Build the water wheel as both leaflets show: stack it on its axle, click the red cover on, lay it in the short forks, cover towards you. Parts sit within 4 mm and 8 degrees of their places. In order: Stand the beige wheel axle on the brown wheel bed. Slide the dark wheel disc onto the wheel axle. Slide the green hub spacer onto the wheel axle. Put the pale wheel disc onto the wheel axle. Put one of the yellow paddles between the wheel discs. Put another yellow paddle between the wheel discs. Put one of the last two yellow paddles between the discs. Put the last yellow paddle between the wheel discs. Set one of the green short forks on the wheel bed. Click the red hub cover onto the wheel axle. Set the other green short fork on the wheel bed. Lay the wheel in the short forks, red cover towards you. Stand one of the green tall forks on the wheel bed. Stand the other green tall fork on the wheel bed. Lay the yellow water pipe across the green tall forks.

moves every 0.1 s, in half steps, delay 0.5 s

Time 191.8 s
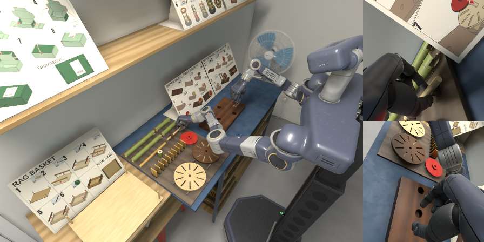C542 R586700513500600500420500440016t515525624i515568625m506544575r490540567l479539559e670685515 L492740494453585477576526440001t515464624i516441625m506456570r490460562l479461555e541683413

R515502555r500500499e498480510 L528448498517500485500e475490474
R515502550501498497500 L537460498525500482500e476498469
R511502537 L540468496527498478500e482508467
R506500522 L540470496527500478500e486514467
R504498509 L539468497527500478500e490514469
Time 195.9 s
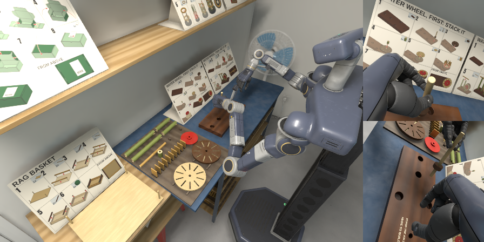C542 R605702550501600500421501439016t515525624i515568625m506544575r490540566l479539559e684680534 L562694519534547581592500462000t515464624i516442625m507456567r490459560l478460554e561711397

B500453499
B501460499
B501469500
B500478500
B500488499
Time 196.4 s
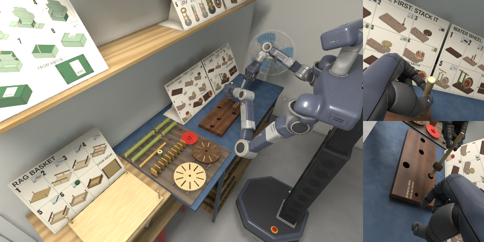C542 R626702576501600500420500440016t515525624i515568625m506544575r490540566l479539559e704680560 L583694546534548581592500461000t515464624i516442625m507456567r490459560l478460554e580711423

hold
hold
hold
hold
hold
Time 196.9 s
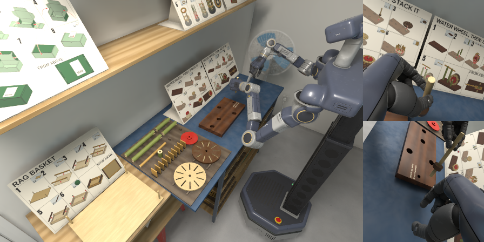C542 R637702591501600500420500440016t515525624i515568625m506544575r490540566l479539559e716680576 L594694560534547581592500461000t515464624i516442625m507456567r490459560l478460554e593711439

hold
hold
hold
L500504496496500502500
L501514497491500504500
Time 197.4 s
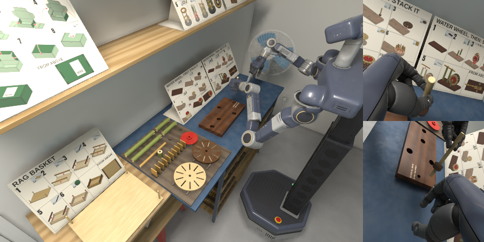C542 R637702590501600500420501440016t515525624i515568625m506544575r490540566l479539559e717680576 L594694559534547581592500461000t515464624i516442625m507456567r490459560l478460554e593711440

L499526498484500508500
L499536498476500509500
L501542497474500510500
R501498497 L501540497474500510500
L501530497480500509500
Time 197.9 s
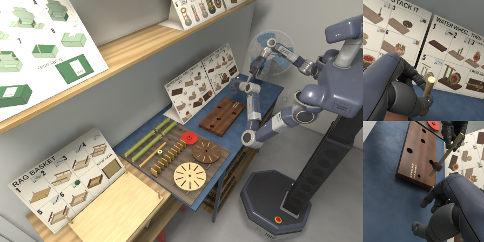C542 R637702590501600500420501440016t515525624i515568625m506544575r490540566l479539559e717680576 L594695560534549580592500461000t515464624i516442625m507456567r490459560l478460554e593711440

L499516498489500505500
L501508497495500503500
Le493492503
hold
hold
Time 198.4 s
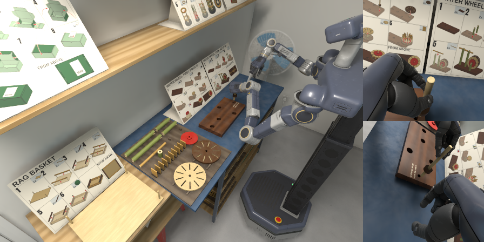C542 R637702590501600500420501440016t515525624i515568625m506544575r490540566l479539559e717680576 L594706559529569567592500461000t515464624i516442625m507456567r490459560l478460554e590707445

L498506496
L497512495
L499512494
L500510496
hold
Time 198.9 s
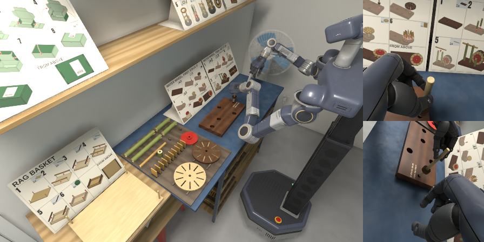C542 R637702590501600500420501440016t515525624i515568625m506544575r490540566l479539559e717680576 L593708559527572564592500461000t515464624i516442625m507456567r490459560l478460554e589706446

hold
hold
L501504497
L502510499498500501500
L502512499
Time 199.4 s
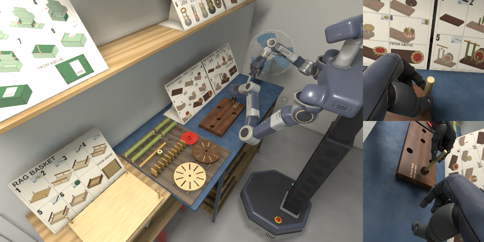C542 R637702590501600500420501440016t515525624i515568625m506544575r490540566l479539559e717680576 L593711559527572564592500461000t515464624i516442625m507456567r490459560l478460554e590707445

L502510499496500502500
L502510499
L502508499498500501500
L502504499
L501500497
hold
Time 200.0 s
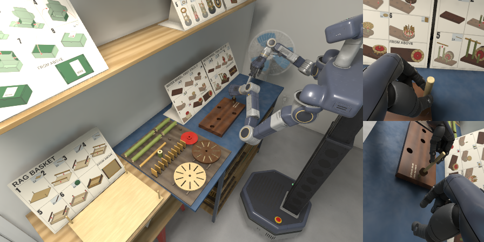C542 R637702590501600500420501440016t515525624i515568625m506544575r490540566l479539559e717680576 L593713559527572563592500461000t515464624i516442625m507456567r490459560l478460554e591708445

hold
Lt500497499i500503499
Lt499500500i500501500
Lt500502500i500498500
Lt500503500i500497500
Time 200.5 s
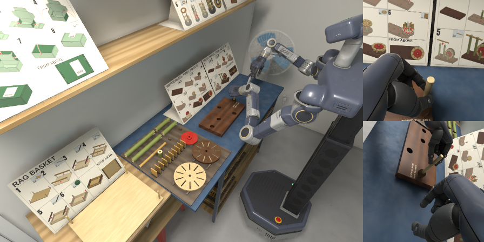C542 R637702590501600500420501440016t515525624i515568625m506544575r490540566l479539559e717680576 L594715560527574562592500461000t515464624i516442625m507456567r490459560l478460554e591708445

Lt500504500i499496500
Lt500508500i499492500m500500502r500500502l500500501
Lm500501503r500500503l500501502
Lm500502504r500500503l501502503
Lm500501504r500500503l501501503
hold
R498496492500502500500t500491500i500509500 L499494494r500500502
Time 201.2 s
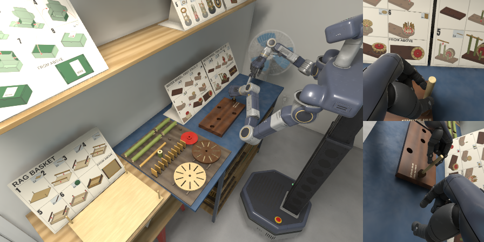C542 R637702590501600500420501440016t515525624i515568625m506544575r490540566l479539559e717680576 L594715560527574562592500461007t515468624i515438625m507456567r490459560l478460554e591708445

R492494484498506501500t500483500i500518500 L496486486m500499502r500500502l500500501
R483488468496514502500t500476500i500524500 L488472470t500509500i500492500l500500501
R471482448494522501500t500474500i500525500 L479460452499502503500t500517500i500484500l500500501e483494473
R464476433492526502500t500478498i500520498 L469460435497506504500t500524500i500477500e478494459
R457472423492530502500 L460468421494512505500t500526500i500475500e482498444
R456472421490534502500 L457478414492516506500t500522498i500479498e487498435
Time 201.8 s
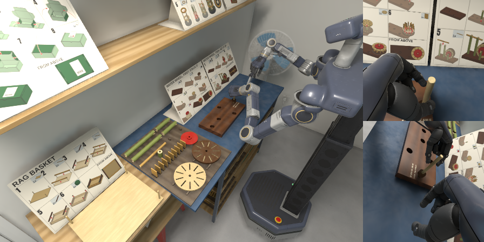C542 R637701590501600500420501440018t515524624i515570625m506544575r490540566l479539559e717680576 L594715559527574562592500461015t515474624i515432625m507458572r490459564l479461558e591708445

R456472421490534502500t500498500i500504499 L456484412490516507500e492496431
R456472421490534502500 L456486412490516507500e494494432
R456474421490534502500 L453486411490516507500e495492434
R455478419490534502500 L453486411490516507500e496488436
R455482419490534502500 L454486413491516509500e497486437
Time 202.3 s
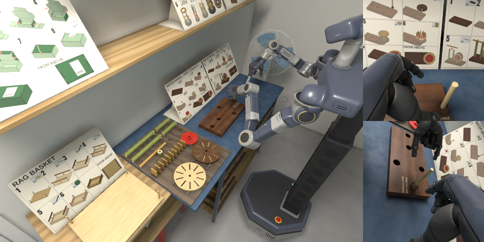C542 R628696576499600494409497459069t515489623i515602625m506544575r490540566l479539559e716683575 L587706545527576559590501457053t515499625i515406626m507457574r490459566l479461559e587707435

R458484420488534503500 L454486413491516509500e498484441
R459488422488534503500 L454486413490516507500e500482445
R456492421490534502500 L454486413490516507500e502480448
R456494421490534502500 L454486413490516507500e503478450
R458500420490534502500 L454486413490516507500e501478455
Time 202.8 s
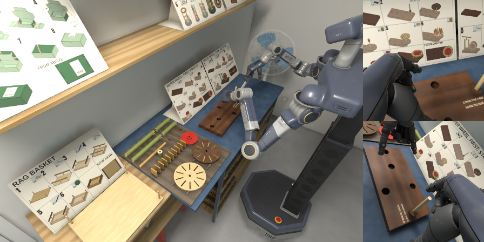C542 R616689554494599486401493491072t515488623i515606624m506544575r490540566l479539559e709682577 L574702520530583548582503443069t515512623i515398625m507457574r490459566l479461559e587706416

R459502422490534502500 L454486413491516509500e500476458
R459506422490534502500 L454488413491516509500
R459510422490534502500 L456488412490514507500
R459512422490534502500 L459486418490514507500
R459514422488534503500e405494439 L462486425490514507500
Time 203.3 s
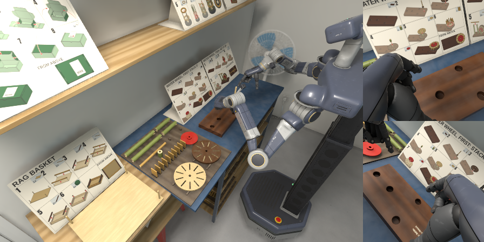C542 R603687531486597479403491524072t515488623i515606624m506544575r490540566l479539559e690678578 L561699496530589535573503431069t515512623i515398625m507457574r490459566l479461559e588701400

R459516422490534502500e410492432 L472490440492512506500
R459516422490532502500e418498421 L484494461495508504500
R462516425490532502500e428498419 L492496479
R467514431490530502500
R474510446493524503500 L503498501
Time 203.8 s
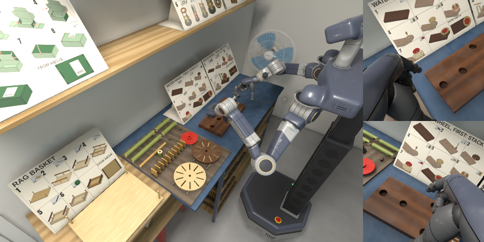C542 R590689509477594476416493554072t515488623i515606624m506544575r490540566l479539559e661676568 L548696471527593523562502421070t515512623i515398625m507457574r490459566l479461559e589695389

R484508466496516502500
R493504481498508501500
hold
hold
hold
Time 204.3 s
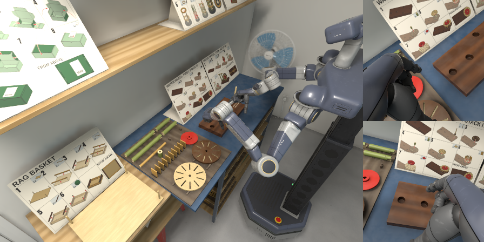C542 R578693488468592476437498578072t515488623i515606624m506544575r490540566l479539559e640675547 L543695461526595518557501418070t515512623i515398625m507457574r490459566l479461559e588692386

R503498501
hold
hold
R504498503 L505498502
hold
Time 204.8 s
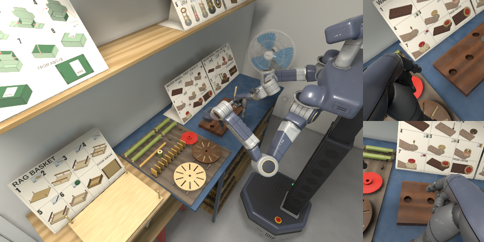C542 R575695483465591477443499583072t515488623i515606624m506544575r490540566l479539559e636675540 L543694461526595518557500418070t515512623i515398625m507457574r490459566l479461559e588692386

R504498503 L504500503
hold
hold
hold
hold
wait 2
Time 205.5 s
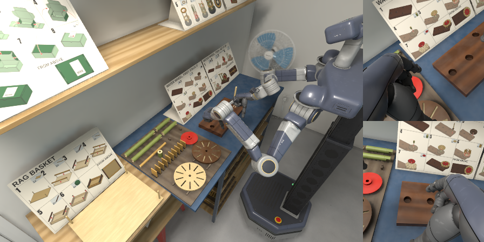C542 R575694483465591477443499582072t515488623i515606624m506544575r490540566l479539559e636675540 L543695461526595518557500418070t515512623i515397625m507457574r490459566l479461559e588692386

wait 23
B501506500
B503517500
B505530500
L494502492 B506540501
B507547501
B508549501
B508546501
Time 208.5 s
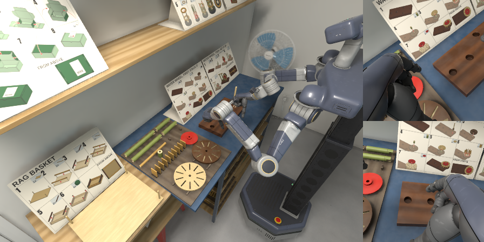C542 R575694483465591476443500582072t515488623i515606624m506544575r490540566l479539559e636675540 L543694461525595518557500418070t515512623i515396624m507457574r490459566l479461559e588692386

B507539501
B505529501
B503516500
hold
hold
